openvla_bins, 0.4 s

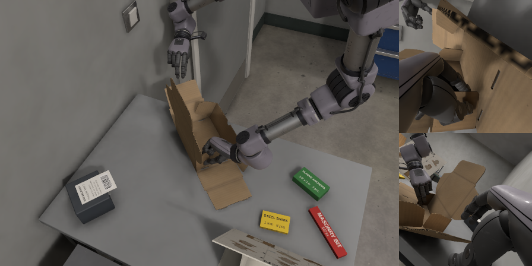R -66 -228 1324, -4 97 24, -13 24 -96, 58, tips 15 11 124, 24 83 125, 5 85 125, -11 40 66, -27 37 60. L 24 94 1189, -66 56 49, 32 81 -50, 0, tips 11 -39 124, 21 -54 126, 5 -50 124, -12 -44 56, -28 -41 51. Base. Camera 1012, -5 -62 -78

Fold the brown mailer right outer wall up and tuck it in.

126 127 142 131 134 135 107 129 139 127 128 123 128 128 124 127 128 128 126 128 128 126 128 128 128 128 128 128 1 128 128 128 128 128 128 128 128 128 128 128 128 128 128 128 128 128 128
